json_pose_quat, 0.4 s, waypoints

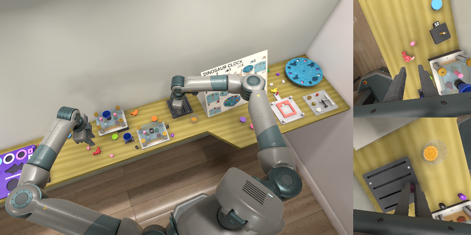R 663 -99 894, 0 0 -100, -83 56 0, 11. L 641 393 988, 0 0 -100, 97 -24 0, 31. Base. Camera 61 143 2041, 44 -16 -88, -40 -92 -3
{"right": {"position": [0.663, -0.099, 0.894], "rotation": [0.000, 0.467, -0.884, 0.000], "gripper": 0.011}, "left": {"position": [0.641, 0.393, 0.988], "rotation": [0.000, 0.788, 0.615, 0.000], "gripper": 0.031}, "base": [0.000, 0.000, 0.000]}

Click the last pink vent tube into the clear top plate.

{"right": {"position": [0.636, -0.065, 0.951], "gripper": 0.000}, "left": {"position": [0.640, 0.393, 0.988]}}
